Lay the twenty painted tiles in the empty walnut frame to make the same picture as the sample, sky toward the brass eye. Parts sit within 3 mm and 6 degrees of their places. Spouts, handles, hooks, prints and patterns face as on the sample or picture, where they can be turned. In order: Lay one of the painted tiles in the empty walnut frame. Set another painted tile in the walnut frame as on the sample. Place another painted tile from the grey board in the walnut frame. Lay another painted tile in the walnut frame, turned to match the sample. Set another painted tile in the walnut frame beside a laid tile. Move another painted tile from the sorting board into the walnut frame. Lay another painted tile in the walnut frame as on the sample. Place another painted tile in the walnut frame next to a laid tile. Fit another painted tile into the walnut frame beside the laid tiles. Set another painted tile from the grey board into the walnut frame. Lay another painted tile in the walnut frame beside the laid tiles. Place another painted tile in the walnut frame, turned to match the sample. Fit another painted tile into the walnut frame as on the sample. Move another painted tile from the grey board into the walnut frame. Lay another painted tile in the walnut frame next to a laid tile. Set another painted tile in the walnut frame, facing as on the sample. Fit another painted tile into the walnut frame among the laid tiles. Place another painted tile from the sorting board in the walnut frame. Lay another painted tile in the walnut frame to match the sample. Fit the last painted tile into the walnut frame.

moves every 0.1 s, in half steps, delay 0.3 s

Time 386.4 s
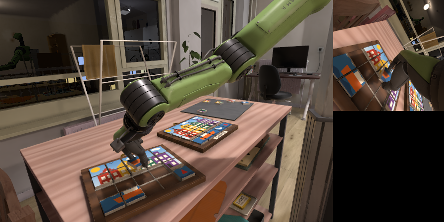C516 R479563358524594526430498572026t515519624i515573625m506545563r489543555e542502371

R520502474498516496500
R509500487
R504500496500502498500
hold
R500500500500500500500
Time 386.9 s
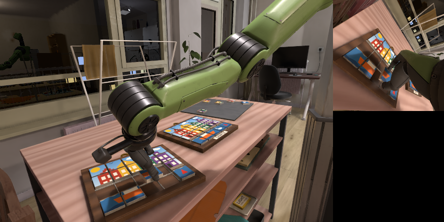C516 R486564348534593515448505585025t514519624i515574625m506545563r489543555e543500361

hold
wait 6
R500500502t502512498
R498504502500502498500
R496514502498502498500
R496522500496502500500
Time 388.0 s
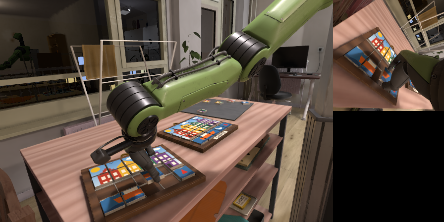C516 R486564348534593515448505585025t514519624i515574625m506545563r489543555e542500361

R498528500496502500500
R500526500496500500500
R500520500496500502500
R500514500
hold
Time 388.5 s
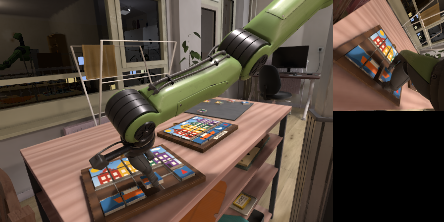C516 R486569348535593512450508586025t515519624i515574625m506545563r489543555e542498358

hold
hold
Rt500506499i500495499
Rt500501500i500499500
Rt500498500i500501500
R500500500t500497500i500502500
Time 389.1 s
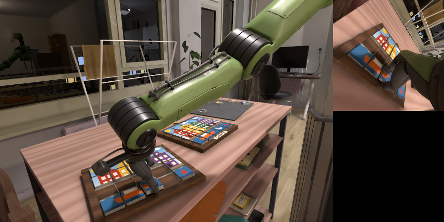C516 R486572348534593511450509586025t515519624i515574625m506545563r489543555e542498358

Rt500496500i500504500
Rt500496500i500504500m500499503r500499502
Rm500499506r500499505
Ri500502500m500500506
Rm500500506r501499505
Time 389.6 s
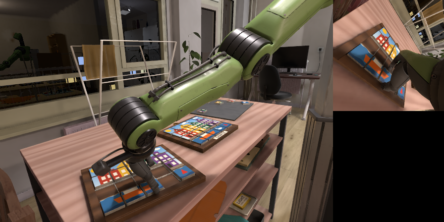C516 R486572348534593511450509586032t515514624i515579625m506544563r489543556e542498358

Rm500500505r501499505
Rm500500504r500499504
Rr500499503
hold
R500494500m500500501
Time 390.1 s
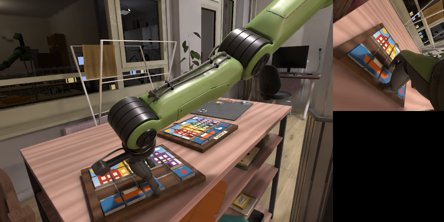C516 R486572348534593511450509586034t515513624i515580625m506544573r490541564e542498358

R500486500502500498500
R500474500504500500500
R502462498504502502500
R502462496505508508500
R501470492503516516500
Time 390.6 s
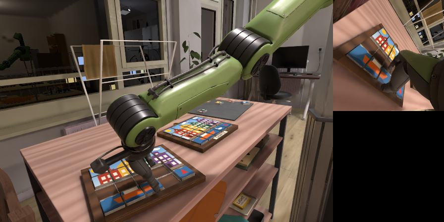C516 R485569348535593512450508586034t515513624i515580625m506544574r490540566e542498358

R503480492502520522500
R505486492500524526500
R508490493500526528500
R512494495500526530500
R516500497498526530500
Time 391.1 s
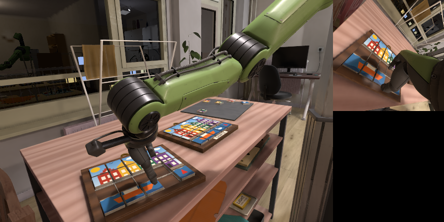C516 R485562346521597510462499593034t515513624i515580625m506544574r490540566e543501362

R520504499498526530500
R522508500498526530500
R524510504498526528500
R520510505498522522500
R514508503497514516500
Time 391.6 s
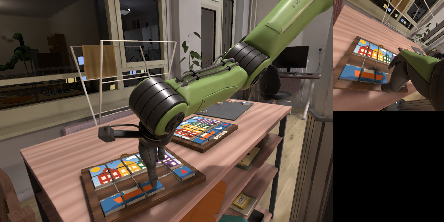C516 R489562346496600506486493599034t515513624i515580625m506544574r490540566e547507368

R510506501499508510500
hold
hold
hold
hold
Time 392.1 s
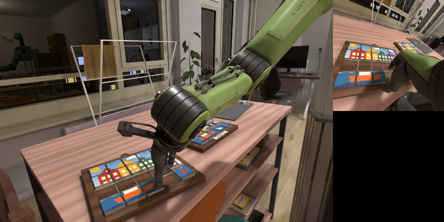C516 R492564346483598506500494600034t515513624i515580625m506544574r490540566e550510371

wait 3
B500500499
B500500494
B500500487
B500500479
B500500472
B500500466
B500500460
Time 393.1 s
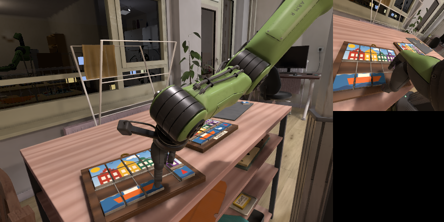C516 R491564350483598507502494600034t515513624i515580625m506544574r490540566e550510374

R500500500 B500500454
B500500448
R500500502 B500500442
B500500437
B500500433
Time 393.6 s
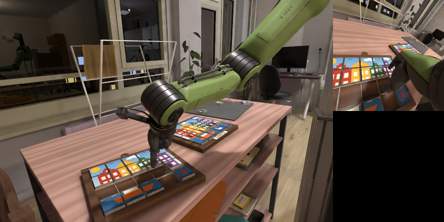C516 R489564374484598509516494598034t515513624i515580625m506544574r490540566e550510390

B500500429
R500500500 B500500425
B500500421
B500500419
B500500417
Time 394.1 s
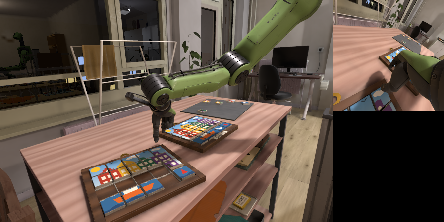C516 R493564414487598512539494592034t515513624i515580625m506544574r490540566e557510416

B500500415
R502498500 B500500413
B500500413
B500500413
B500500413
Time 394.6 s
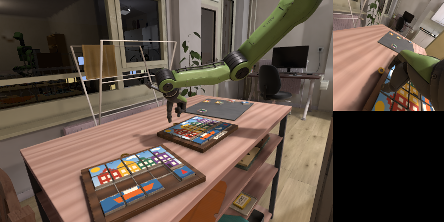C516 R511564460491598516565494576034t515513624i515580625m506544574r490540566e573510443

R500500500 B500500414
B500500416
B500500419
B500500422
B500500426
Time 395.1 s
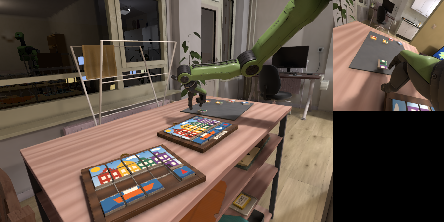C516 R544564501497598518586494551034t515513624i515580625m506544574r490540566e597510465

B500500429
B500500433
R500498498 B500500438
B500500444
B500500449
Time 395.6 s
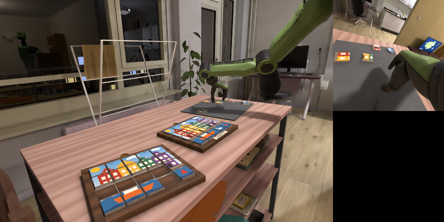C516 R586564528502598518597494523034t515513624i515580625m506544574r490540566e623510476

B500500455
B500500461
B500500467
R498500498 B500500474
B500500481
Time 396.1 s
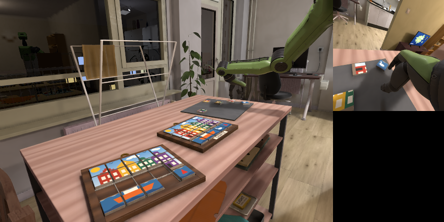C516 R614564537505598517600494505034t515513624i515580625m506544574r490540566e641510480

B500500488
R498498498500500500500
hold
hold
hold
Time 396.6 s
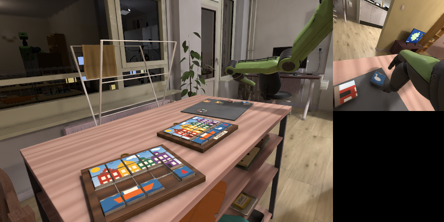C516 R624564539506598517600494499034t515513624i515580625m506544574r490540566e648510481

hold
R501504508
R499510516500500502500
R500522522500502504500
R502532522500502506500
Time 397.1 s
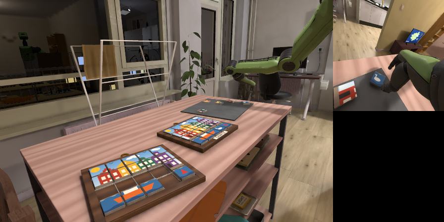C516 R624564540506598517600494499034t515513624i515580625m506544574r490540566e647510481

R501538514500502506500
R500538506
R500528500500500504500
R500516500
hold
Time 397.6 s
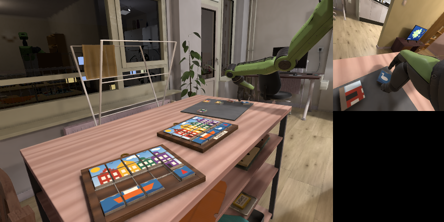C516 R624573544502599516600499498034t515513624i515580625m506544574r490540566e643508481

hold
hold
R500500498t500509500i500492500
Rt500502500i500498500
R500502500t501507499i501494499m500500498r500500499
Rt500511499i501490499m500500497r500500497
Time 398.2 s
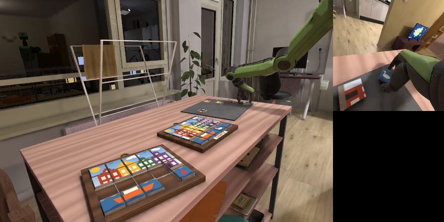C516 R624575544501599517600499498031t515515624i515578625m506544574r490540566e642509481

Rt501512498i501489498m500500497
Ri501489499m500500497r500500497
Rt500511498i501488498m500500497r500500497
Rm500500497
Rm500500497r500500497
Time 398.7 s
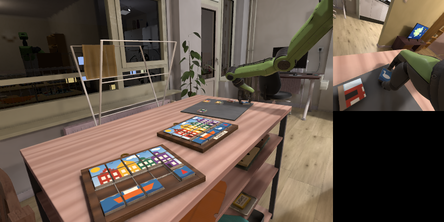C516 R624575544501599517600499498025t515519624i515574625m506544571r490540562e642509481

hold
Rt501511498m500500497r500501497
hold
Rm500500497
Rm500501498r500501499
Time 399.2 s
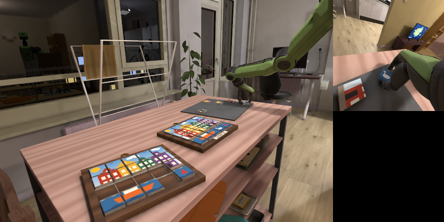C516 R624575544501599517600499498025t515519624i515574625m506544566r490541558e642509481

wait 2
R500490500
R500480498500500498500
R500466498502498496500
R498456498502494496500
R492460497500486498500
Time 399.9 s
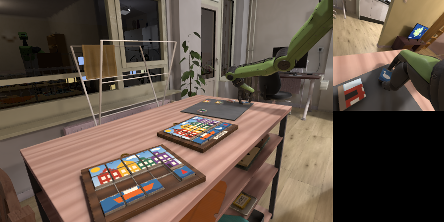C516 R624573544502599517600499498025t515519624i515574625m506545563r490542556e643509481

R483474493500478502500
R479484490498470504500
R477488484498466504500
R474492478498464504500
R474494474498462504500
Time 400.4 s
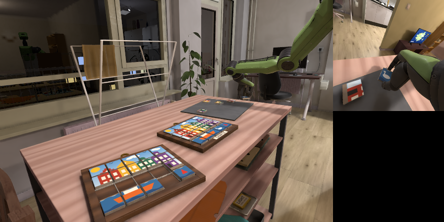C516 R621565543500598517599498510025t515519624i515574625m506545563r490542556e649510481

R476498470498462504500
R477500466498462504500
R479502463498464504500
R481504465498468504500
R486504471498476504500
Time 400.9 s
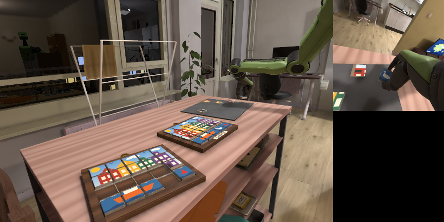C516 R615563536491599514590502543025t515519624i515574625m506545563r490542556e658514476

R491502481498484502500
R495500490
hold
hold
hold
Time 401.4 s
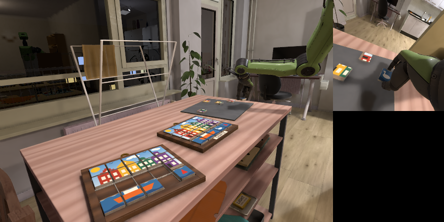C516 R611564529486598511578504563025t515519624i515574625m506545563r490542556e664516473

B500500501
B500500506
B500500514
R498500500 B500500522
B500500529
B500500536
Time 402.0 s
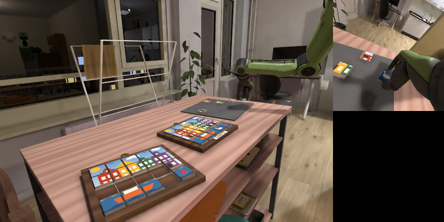C516 R610564528486598510577504563025t515519624i515574625m506545563r490542556e662516473

B500500542
R500498498 B500500548
R498498498 B500500554
B500500560
B500500565
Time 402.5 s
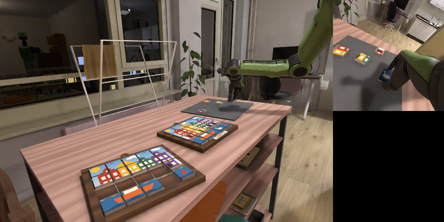C516 R591564522485598508569505572025t515519624i515574625m506545563r490542556e648516473

R500500500500498500500 B500500570
B500500574
R500498498 B500500577
B500500580
B500500583
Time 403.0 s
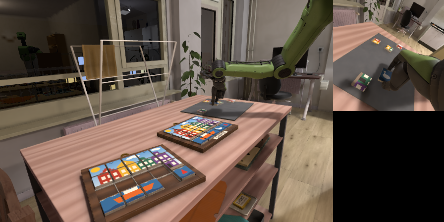C516 R555564501483598504547505588025t515519624i515574625m506545563r490542556e625516469

B500500585
B500500586
B500500587
B500500587
B500500586
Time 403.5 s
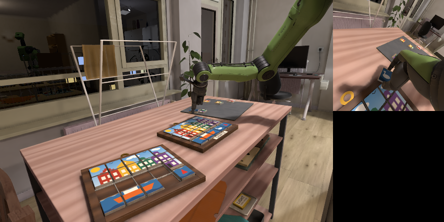C516 R525564469482598499521505598025t515519624i515574625m506545563r490542556e599516457

B500500584
B500500582
B500500579
B500500576
B500500573
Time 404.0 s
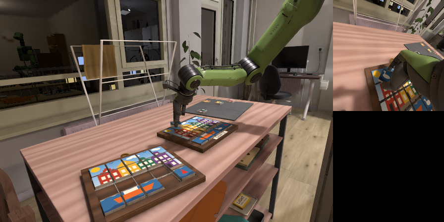C516 R503564425484598494490505599025t515519624i515574625m506545563r490542556e577516436

R500500500 B500500569
B500500564
B500500558
B500500552
B500500546
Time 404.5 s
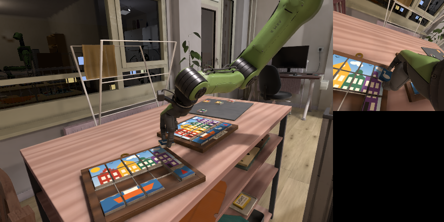C516 R496564380486598489461505592025t515519624i515574625m506545563r490542556e564516415

B500500539
R500500502 B500500533
B500500526
B500500519
B500500511
